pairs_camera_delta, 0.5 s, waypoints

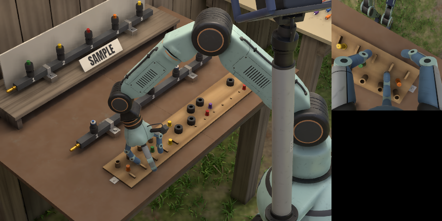R -50 155 1763, 31 77 55, -66 60 -46, 75, tips 0 -46 147, 39 23 147, -38 22 146. Base. Camera 2109, 2 -76 -65

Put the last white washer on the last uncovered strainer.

position x=-11 y=+3 z=-4 rotation rx=+0.3 ry=-0.1 rz=+0.2 grip=+1 thumb thumb_x=+0 thumb_y=+1 thumb_z=-1 index index_x=+0 index_y=+0 index_z=+0 middle middle_x=-2 middle_y=+1 middle_z=+1 | base forward=+0 left=+0 turn_left=+0.0
